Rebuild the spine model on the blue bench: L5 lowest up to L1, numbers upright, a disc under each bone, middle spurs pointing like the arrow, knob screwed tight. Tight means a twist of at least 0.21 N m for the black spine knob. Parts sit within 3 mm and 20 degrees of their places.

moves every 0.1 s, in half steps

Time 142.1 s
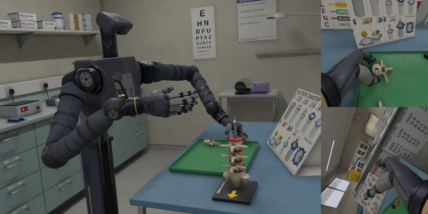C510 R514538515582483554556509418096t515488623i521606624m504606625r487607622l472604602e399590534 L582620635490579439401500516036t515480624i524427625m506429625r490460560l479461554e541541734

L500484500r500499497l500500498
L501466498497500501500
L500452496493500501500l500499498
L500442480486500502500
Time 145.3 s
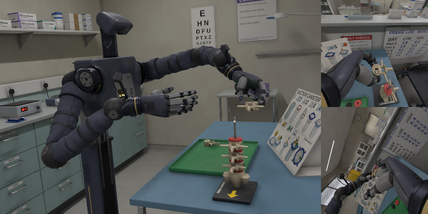C510 R514538515582483554556509418096t515488623i521606624m504606625r487607622l472604602e399590534 L573553525484579440403500525036t515480624i524428625m506429625r490457556l478458551e546514640

L474502488
L454500479e486488483
L441500476499500497500e481484478
L439502475497500497500
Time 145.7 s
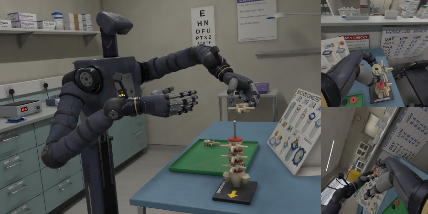C510 R514538515582483554556509418096t515488623i521606624m504606625r487607622l472604602e398590534 L564553521485579440403501525036t515480624i524428625m506429625r490457556l478458551e543512637

L448506479
L468510488
L488512497
L498508499
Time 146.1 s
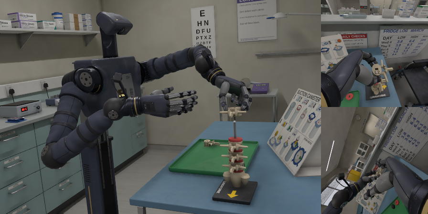C510 R514538514582483554556509418096t515488623i521606624m504606625r487607622l472604602e399590534 L557556518486578439403502525036t515480624i524428625m506429625r490457556l478458551e542512634

hold
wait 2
L499500502
L499502502
L499506502
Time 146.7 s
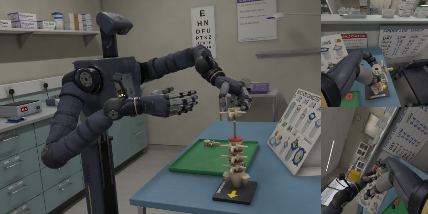C510 R514538515582483554556509418096t515488623i521606624m504606625r487607622l472604602e399590534 L557556518486578439403502525036t515480624i524428625m506429625r490457556l478458551e542513634

L499508502
L499508502
L500508500
L500506500
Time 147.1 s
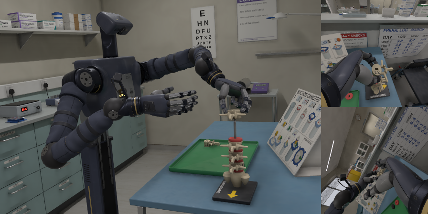C510 R514538514582483554556509418096t515488623i521606624m504606625r487607622l472604602e399590534 L557557518486578439403502525036t515480624i524428625m506429625r490457556l478458551e542514634

hold
hold
hold
L499506502
L500516500
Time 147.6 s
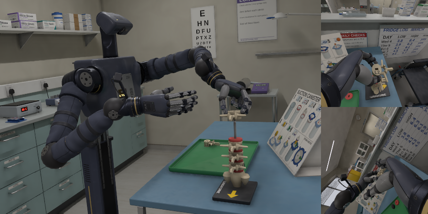C510 R514538515582483554556509418096t515488623i521606624m504606625r487607622l472604602e399590534 L557559518486578439403502525036t515480624i524428625m506429625r490457556l478458551e542514634

L500536500
L500556500e501522494
L500564500e501526494
L500558500t502480495i499511498m500509497e501528494
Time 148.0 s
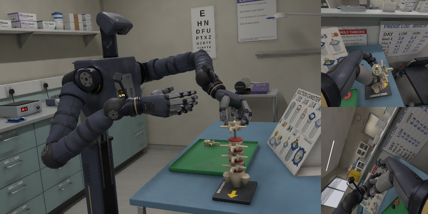C510 R514538515582483554556509418096t515488623i521606624m504606625r487607622l472604602e399590534 L557569518486578439403502525036t515480624i524428625m506429625r490457556l478458551e542519633

L499538502t501493499i500504499m500503499
L499518502t500501500i500499500m500499500
Lt500502500i500498500m500498500
L500502500t500503500i499497500m500497500
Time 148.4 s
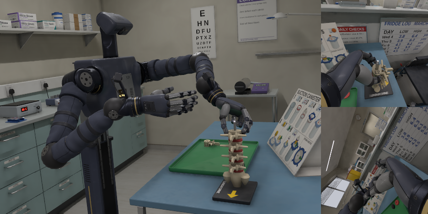C510 R514538514582483554556509418096t515488623i521606624m504606625r487607622l472604602e399590533 L557574518486578439403502525039t515481624i524426625m506428625r490457556l478458551e542522632

L500500500t500504500i500496500m500496500
Lt500504500i500495500m500494500r500502504l500501504
Li500497500l500501503
Lt500501500r500502507l501502506
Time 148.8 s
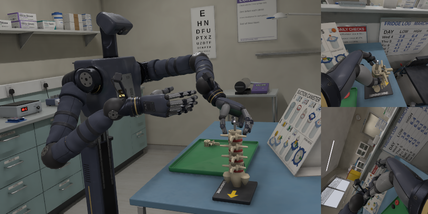C510 R514538514582483554556509418096t515488623i521606624m504606625r487607622l472604602e399590533 L557574518486578439403502525050t515486624i524421625m506422625r490458559l478459554e542522632

Lr500501504l500500503
L501492503r500500504l500500503
L500484504r500500502l500500502
L503478517r500500502
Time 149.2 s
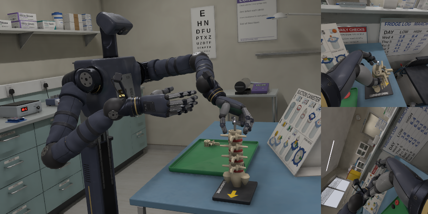C510 R514538514582483554556509418096t515488623i521606624m504606625r487607622l472604602e399590533 L557573518486578439403502525050t515486624i524421625m506421625r490459563l478460557e543521633

L508476532r500500502
L513476550l501500501
L516482562r500501501e530474560
L515488555e523478550
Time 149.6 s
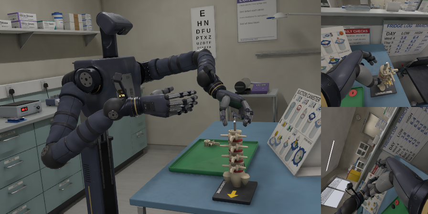C510 R514538514582483554556509418096t515488623i521606624m504606625r487607622l472604602e399590533 L559568528486578439403502525050t515486624i524421625m506421625r490459566l479460559e548516642

L509492539500500500500l500501501
L503498519
hold
hold
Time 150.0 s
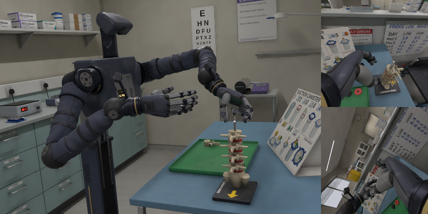C510 R514538515582483554556509418096t515488623i521606624m504606625r487607622l472604602e399590533 L560567533487578439403503525050t515486624i524421625m506421625r490460566l478461560e550515647

hold
hold
Lt500502501i499497501m500503499
Lt500509501i497488501m499517490
Lt500518500i495480500m499531472
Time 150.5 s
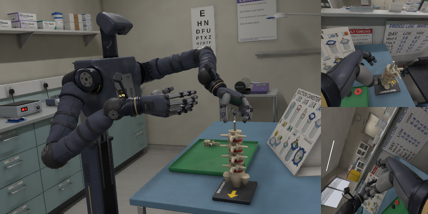C510 R514538515582483554556509418096t515488623i521606624m504606625r487607622l472604602e399590533 L560568533486578439403502525053t515489625i523416626m506427622r490460566l478461560e550515647

Lt500522498i494480498m500530456
Lt500517498i494486497m501517462
Lt500510498
Lm500500492
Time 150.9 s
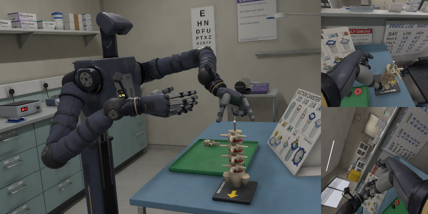C510 R514538515582483554556509418096t515488623i521606624m504606625r487607622l472604602e399590533 L560568533486578439403502525071t515511623i515395624m506457577r490460566l478461560e550515647

hold
Lt500493501i500503501m500500499
L500508504500498500500t500484502i500511502
L499518513499496502500t500484499i500511501
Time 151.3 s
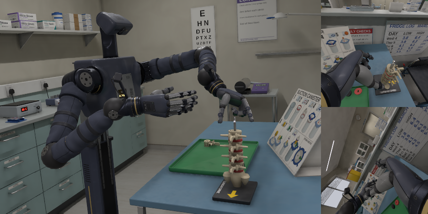C510 R514538514582483554556509418096t515488623i521606624m504606625r487607622l472604602e399590533 L560569534487578439403502524057t515502625i515402626m506456574r490460566l478461560e550515647

L500538524495494502500t500488494i500512498
L501556536493490501500t500490487i500511491e516534523
L501576547495488502500t501490485i501514483e517544525
L498586552497486503500t500495491i501511485e515548524
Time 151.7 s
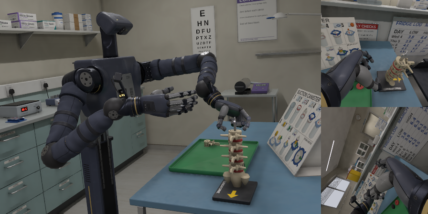C510 R514538515582483554556509418096t515488623i521606624m504606625r487607622l472604602e399590534 L561582542491576435401502516033t516487611i516420613m506456574r490460566l478461560e553522652

L496590553506484501500t501495493i500503492e509542515
L497588551518484499500t500499499i500499500e502532501
L496584547531486499500t500494499i500504501m500500499r500499499l501499499e494520480
L495582544542486499500t499499500i500502499m501500500r500499500e484506462
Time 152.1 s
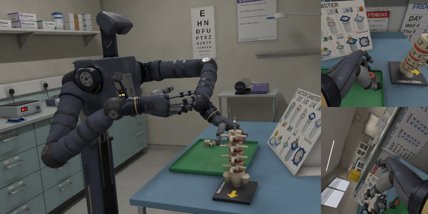C510 R514538515582483554556509418096t515488623i521606624m504606625r487607622l472604602e398590534 L560601553498585447400501505028t516482608i516423609m506456574r490460565l479461559e554529652

L496572538547486499500t500494499i501507497m500500498r500500499l500500498e480508456
L497562531544488500500t501488496i502512494m500500497r500500497l500500497e483530464
L499544522532492501500t501501499i500499500m500500501r500500501l500500501e488534477
L500528515520496500500t500505500m500500502e492518488
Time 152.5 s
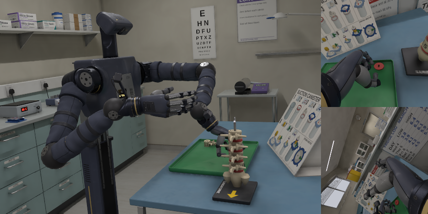C510 R514538514582483554556509418096t515488623i521606624m504606625r487607622l472604602e399590534 L560613559500596471400500498016t516475606i517432605m506456572r490460564l479461557e551534645

L500512509509498500500r500500502l500500502e496504494
Le498498495
L500500500i500499500
hold
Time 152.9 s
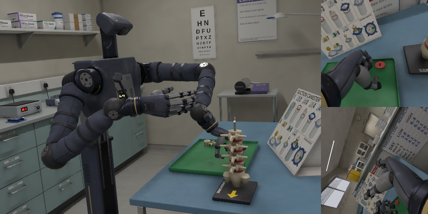C510 R514538514582483554556509418096t515488623i521606624m504606625r487607622l472604602e399590533 L560614561501597475400500497027t516482607i516424608m506456574r490460566l479461559e550534644

hold
hold
L500508491
L500520480
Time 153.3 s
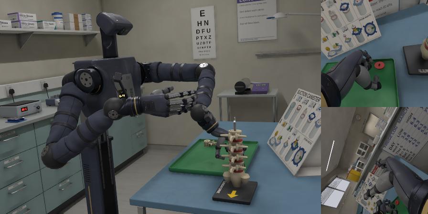C510 R514538515582483554556509418096t515488623i521606624m504606625r487607622l472604602e399590533 L560615559501597474400500498027t516483607i516424608m506456574r490460566l479461559e550535643

L498534475
L499540478
L499536487
L499526497
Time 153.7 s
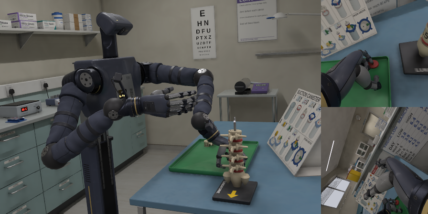C510 R514538514582483554556509418096t515488623i521606624m504606625r487607622l472604602e399590533 L560623555501597475400500498028t516483607i516424608m506456574r490460566l479461559e547541639

L498514504
L498506505
L491502509
L484500515
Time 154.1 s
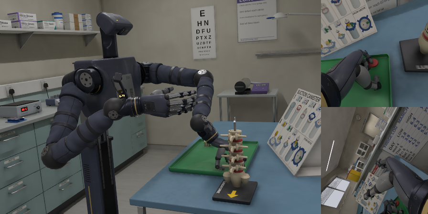C510 R514538514582483554556509418096t515488623i521606624m504606625r487607622l472604602e399590533 L559624557501597474400500497028t516483607i516424607m506456574r490460566l479461559e547542639

L480500520
L479500521
L479500521e508506517
L481500518e507514519
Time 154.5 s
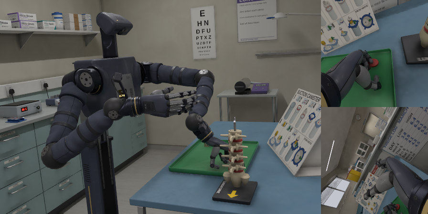C510 R514538515582483554556509418096t515488623i521606624m504606625r487607622l472604602e399590533 L554624561501597474400500497028t516483607i516424608m506456574r490460566l479461559e548542642

L485498513
L490492508
L494474504
L497460501
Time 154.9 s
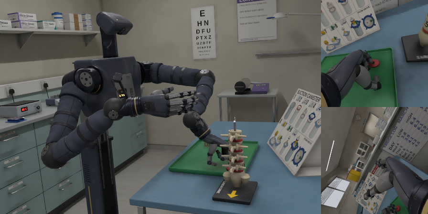C510 R514538514582483554556509418096t515488623i521606624m504606625r487607622l472604602e398590534 L552621563501597474400500497028t516483607i516424608m506456574r490460566l479461559e549542644

L499462502
L502470501
L500484500
hold
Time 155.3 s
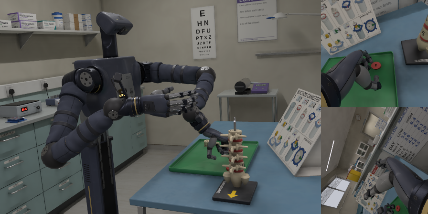C510 R514538515582483554556509418096t515488623i521606624m504606625r487607622l472604602e399590534 L552615563501597474400500498028t516483607i516424608m506456574r490460566l479461559e550539645

L500500500
hold
Lt500504502i499496502
L502496501500494500500t499505504i499495504
L502494501497486501500e497492492
L502488501497476501500
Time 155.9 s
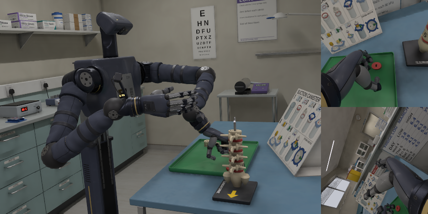C510 R514538515582483554556509418096t515488623i521606624m504606625r487607622l472604602e399590533 L553615563502596474400500493034t515487610i515419611m506456574r490460566l479461559e550539644

L503482503498464499500
L503480503496454498500
L505480504496446498500
L505486502496442498500
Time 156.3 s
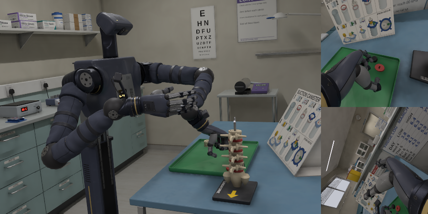C510 R514538515582483554556509418096t515488623i521606624m504606625r487607622l472604602e399590533 L554611564511596473408500461035t515488611i515419612m506456574r490460566l479461559e547540639

L505496502496442498500e472514461
L505508502497444497500
L505514502497444497500
L505520504497450497500e466542469
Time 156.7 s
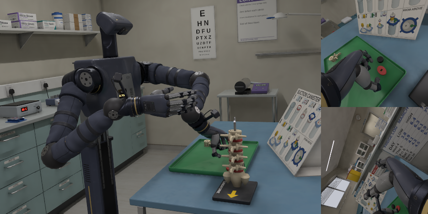C510 R514538515582483554556509418096t515488623i521606624m504606625r487607622l472604602e399590534 L555611564522595477428500430035t515488611i515419612m506456574r490460566l479461559e540545631

L505516502497458497500e469546477
L504512502499470497500e473540486
L501508503501482498500e482526492
L502504501500492500500
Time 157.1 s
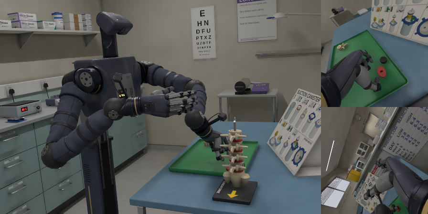C510 R514538514582483554556509418096t515488623i521606624m504606625r487607622l472604602e399590534 L556614565529594484451500413035t515488611i515419612m506456574r490460566l479461559e535553627

hold
L500500500
hold
hold
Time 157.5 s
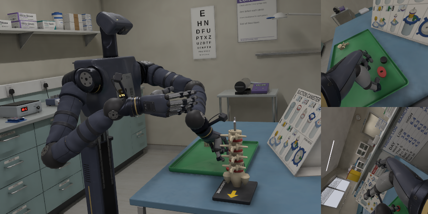C510 R514538515582483554556509418096t515488623i521606624m504606625r487607622l472604602e398590534 L557615565529594484452500412035t515488611i515419612m506456574r490460566l479461559e534553627

L506506496
L515516491499502497500
L518530489499504497500
L518540490e479530493
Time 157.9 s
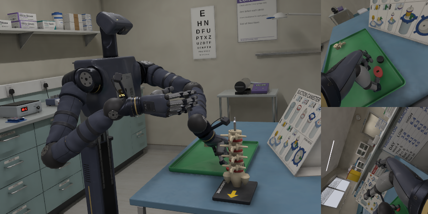C510 R514538515582483554556509418096t515488623i521606624m504606625r487607622l472604602e398590534 L560619563530594483451500413035t515488611i515419612m506456574r490460566l479461559e533554626

L511542494500502500500
L503538497t501496496i501504496
L500524500t502488496i502512496
L499512502i502512497
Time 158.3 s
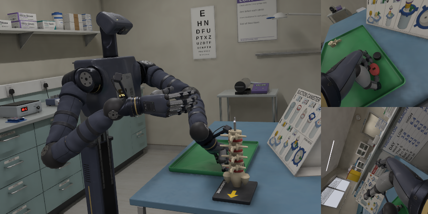C510 R514538514582483554556509418096t515488623i521606624m504606625r487607622l472604602e398590534 L560626562530594483450500413026t516482608i517425608m506456574r490460566l479461559e529560624

L500504500t501490498i501510499
L500504500t499500499i500503498
Lt500497498i501506497m500500497r500500497l500500498
Lt500493498i501508496l501500497
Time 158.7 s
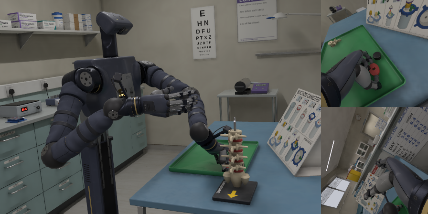C510 R514538515582483554556509418096t515488623i521606624m504606625r487607622l472604602e398590534 L561626562530594483450500413026t517482607i517426607m506456573r490460564l478461558e529560624

Li501508498m500500497r500500497
Lt500492499i501509498m500500497r500500497l501499497
Lm500500497r500500497
Lt500492498m500500497r500500497l500500498
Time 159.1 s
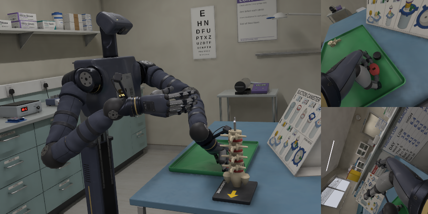C510 R514538515582483554556509418096t515488623i521606624m504606625r487607622l472604602e398590534 L560626562530594483450500413025t517482607i516426608m506456569r490460561l479460555e529560624

Lm500500497r500500497l500500498
L500494500
L500484500m500500497r500499497l500499498
L502466501499500497500
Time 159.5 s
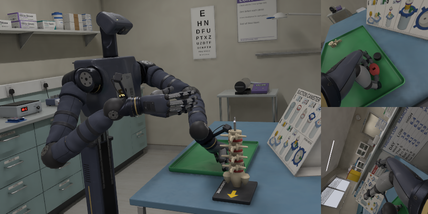C510 R514538514582483554556509418096t515488623i521606624m504606625r487607622l472604602e398590534 L560624562530594483450500413025t517481607i516426608m506456565r490459558l479459553e529559625

L499452502498500495500m500500497l500499498
L499442502495504491500
L498436499492508488500m500499498r499499499l500499499
L501428494490520484500e540462529
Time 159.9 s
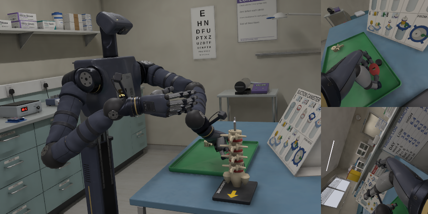C510 R514538515582483554556509418096t515488623i521606624m504606625r487607622l472604602e398590534 L560613562535591478448500415025t517481607i516426608m506456563r490459556l478459551e535555628

L500422489486534483500e547454537
L501414487484548482500r500498500e554448551
L502410486485556484500e554444560
L503410484486560487500e550442564
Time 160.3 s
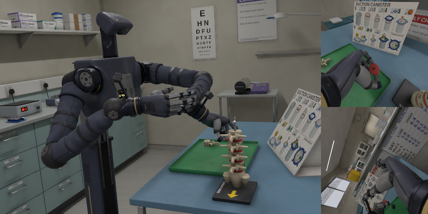C510 R514538514582483554556509418096t515488623i521606624m504606625r487607622l472604602e398590534 L561595559535583457423500436026t517481607i516426608m506455562r490457556l478458551e546544638

L506410483488562492500e546440569
L507408479498562499500
L508406477510560502500
L507408470516560503500
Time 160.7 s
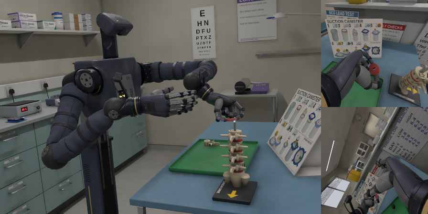C510 R514538515582483554556509418096t515488623i521606624m504606625r487607622l472604602e399590533 L561573553511583445402501482026t517481607i516426608m506455562r490457556l478458551e553531651

L506418463521560503500e504442520
L509436447522560499500
L511454428523558497500
L511478413521554496500
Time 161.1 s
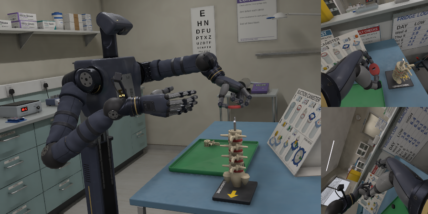C510 R514538515582483554556509418096t515488623i521606624m504606625r487607622l472604602e399590533 L562560541490591460403500526026t517481607i516426608m506455562r490457556l478458551e552522649

L509488407518550495500
L505498426511540494500
L503500449506526496500
L502500477501512498500
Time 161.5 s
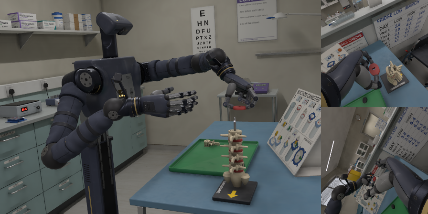C510 R514538514582483554556509418096t515488623i521606624m504606625r487607622l472604602e399590533 L563559527484594470413500549026t517481607i516426608m506455562r490457556l478458551e544522635

L501502494500504500500
hold
Lt499493498
hold
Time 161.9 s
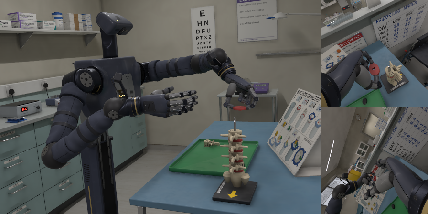C510 R514538515582483554556509418096t515488623i521606624m504606625r487607622l472604602e399590533 L563559527483594470414500550026t516481607i516426608m506455562r490457556l478458551e544523634

hold
L494500493
L489500482500498500500
L478502466
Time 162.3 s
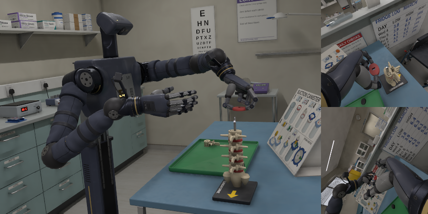C510 R514538515582483554556509418096t515488623i521606624m504606625r487607622l472604602e399590533 L561559524483594470413500550026t516481607i516426608m506455562r490457556l478458551e542523632

L470504456500498500500e463496455
L472508459
L480510471499498497500
L491512487
